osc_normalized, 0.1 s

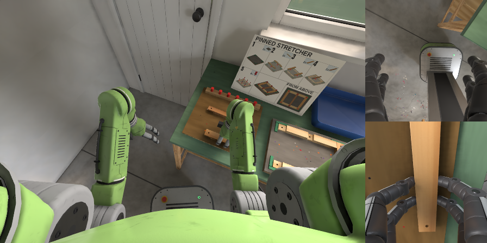R 381 -222 27, 0 1 -100, -89 45 0, 29, tips 18 -22 146, 18 23 146, -18 23 146, -18 -22 146. L 352 164 146, 0 0 -100, 0 -100 0, 126, tips 18 74 147, 18 -74 147, -18 -74 147, -18 74 147. Base. Camera 97 -3 743, 48 -2 -88, -5 -100 0

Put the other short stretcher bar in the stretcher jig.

[-0.001, 0.000, 0.019, 0.000, 0.000, 0.000, 0.78, 0.000, 0.000, 0.000, 0.000, 0.000, 0.000, 0.000, 0.000, 0.000, 0.000, 0.000, 0.000, 0.000, 0.000, 0.000, 0.000, 0.000, 0.000, -1.00, 0.000, 0.000, 0.000, 0.000, 0.000, 0.000, 0.000, 0.000, 0.000, 0.000, 0.000, 0.000, 0.000, 0.000, 0.000]
